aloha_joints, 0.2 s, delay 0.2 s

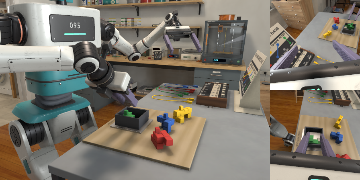R joints 75 44 -84 105 -64 53 -53, 414 1 107, -12 75 -65, 99 17 0, 38. L joints -18 60 59 106 109 -89 139, 400 447 253, 63 -54 -56, -68 -73 -6, 128. Torso joints 316. Base. Camera 855 -522 336, -60 76 -27, 78 62 1
[-0.323, 1.055, 1.035, 1.856, 1.897, -1.561, 2.427, 1.00, 1.315, 0.774, -1.458, 1.829, -1.113, 0.925, -0.922, 0.30, 0.316, 0.000, 0.000, 0.000]

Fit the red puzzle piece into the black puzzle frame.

[-0.323, 1.054, 1.034, 1.857, 1.896, -1.560, 2.425, 1.00, 1.376, 0.828, -1.504, 1.871, -1.284, 0.756, -0.588, 0.56, 0.317, 0.000, 0.000, 0.000]
